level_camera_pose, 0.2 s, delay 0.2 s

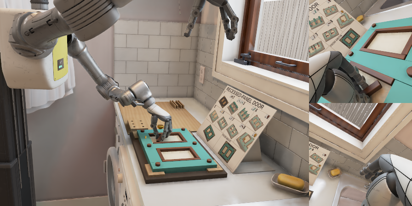R 157 32 840, 0 100 0, 100 0 -5, 104, tips 9 -10 133, 25 112 135, 7 113 135, -11 113 131. L 52 508 1195, 3 100 -4, -95 4 30, 8, tips 16 -36 135, 25 -60 136, 7 -61 135, -12 -60 131. Base. Camera 560, 1 28 96, 100 -5 0
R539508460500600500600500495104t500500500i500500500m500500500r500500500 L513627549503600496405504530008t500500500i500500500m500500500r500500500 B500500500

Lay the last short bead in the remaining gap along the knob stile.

L511627548504600497400504500000t500479493i498513495m500504499r500503499
